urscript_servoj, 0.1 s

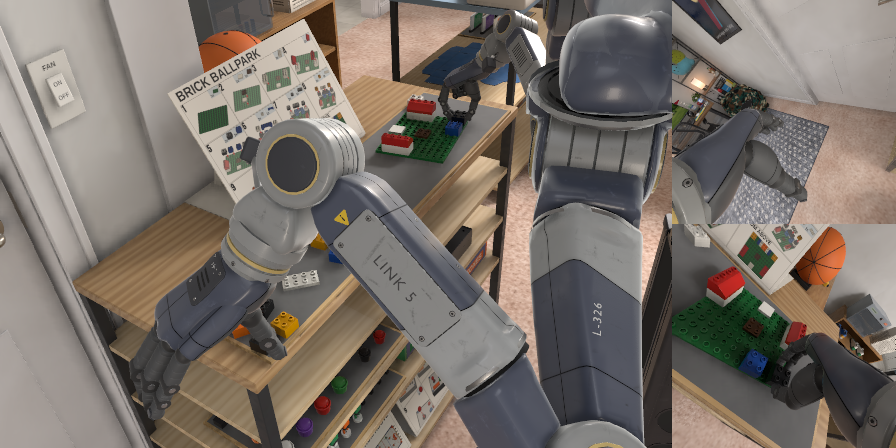R joints 86 26 -16 76 38 -82 -59, 296 -605 38, -1 0 -100, 98 -19 -1, 26, tips 15 25 124, 24 66 125, 7 67 125, -10 43 56, -22 42 51. L joints 85 71 -61 119 53 -102 49, 401 411 296, 0 0 -100, -82 -57 0, 96, tips 15 12 123, 21 -106 124, 4 -106 125, -13 -107 122, -28 -104 102. Torso joints 687. Base. Camera 144 747 755, 27 -75 -60, -96 -28 -9
servoj([1.5013, 0.4613, -0.2719, 1.3321, 0.6696, -1.4373, -1.0244]) # right
rq_move(186) # right
set_thumb([0.015, 0.025, 0.124]) # right
set_index([0.024, 0.066, 0.125]) # right
set_middle([0.007, 0.067, 0.125]) # right
set_ring([-0.010, 0.043, 0.056]) # right
set_little([-0.022, 0.042, 0.051]) # right
servoj([1.4871, 1.2392, -1.0677, 2.0771, 0.9183, -1.7780, 0.8491]) # left
rq_move(0) # left
set_thumb([0.015, 0.012, 0.123]) # left
set_index([0.021, -0.106, 0.124]) # left
set_middle([0.004, -0.106, 0.125]) # left
set_ring([-0.013, -0.107, 0.122]) # left
set_little([-0.028, -0.104, 0.102]) # left
set_torso([0.687])
set_base([0.000, 0.000, 0.0000])

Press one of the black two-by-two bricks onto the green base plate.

servoj([1.5003, 0.4585, -0.2719, 1.3223, 0.6684, -1.4286, -1.0302]) # right
rq_move(224) # right
set_thumb([0.017, 0.049, 0.117]) # right
set_index([0.022, 0.055, 0.122]) # right
set_middle([0.006, 0.055, 0.120]) # right
set_ring([-0.010, 0.042, 0.056]) # right
set_little([-0.021, 0.041, 0.051]) # right
servoj([1.4851, 1.2400, -1.0677, 2.0768, 0.9183, -1.7790, 0.8506]) # left
set_base([0.000, 0.000, 0.0001])
